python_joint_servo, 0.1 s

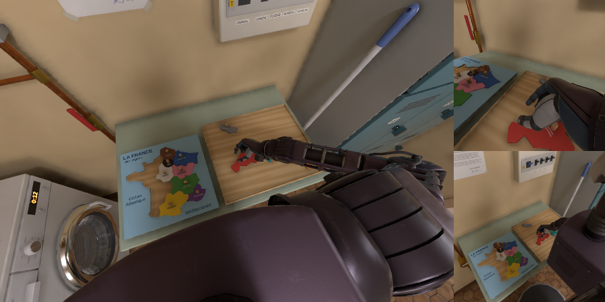R joints -4 62 -38 119 30 -25 65, 358 -160 954, -2 56 -83, 100 3 0, 13, tips 12 22 105, 13 57 106, 5 36 62, -8 34 56, -18 32 50. Torso joints 845. Camera 109 -25 1545, 43 -15 -89, -34 -94 0
arm.servo_j([-0.078, 1.088, -0.660, 2.074, 0.523, -0.430, 1.132])
arm.gripper.move(0.013)
arm.move_thumb(0.012, 0.022, 0.105)
arm.move_index(0.013, 0.057, 0.106)
arm.move_middle(0.005, 0.036, 0.062)
arm.move_ring(-0.008, 0.034, 0.056)
arm.move_little(-0.018, 0.032, 0.050)
torso.move(0.845)

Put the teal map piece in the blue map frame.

arm.servo_j([-0.438, 1.097, -0.315, 2.084, 0.335, -0.393, 1.366])
arm.move_thumb(0.013, 0.021, 0.105)
arm.move_index(0.012, 0.057, 0.106)
arm.move_middle(0.005, 0.037, 0.062)
arm.move_ring(-0.008, 0.034, 0.055)
arm.move_little(-0.018, 0.033, 0.050)
